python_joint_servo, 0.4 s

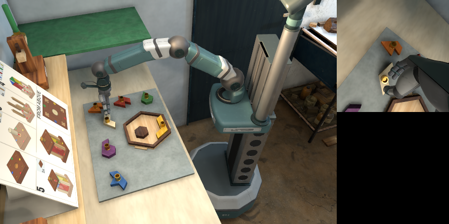R joints -6 47 63 71 87, 683 102 90, -10 59 -80, 12 -79 -60, 29, tips 15 25 124, 24 69 125, 6 69 126. Torso joints 572. Base. Camera 377 1042 1058, 0 -69 -72, -100 1 -1
arm.servo_j([-0.108, 0.815, 1.103, 1.233, 1.526])
arm.gripper.move(0.029)
arm.move_thumb(0.015, 0.025, 0.124)
arm.move_index(0.024, 0.069, 0.125)
arm.move_middle(0.006, 0.069, 0.126)
torso.move(0.572)
base.move(0.000, 0.000, 0.000)

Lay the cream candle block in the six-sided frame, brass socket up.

arm.servo_j([-0.114, 0.670, 1.383, 0.785, 0.806])
arm.gripper.move(0.030)
arm.move_index(0.024, 0.068, 0.125)
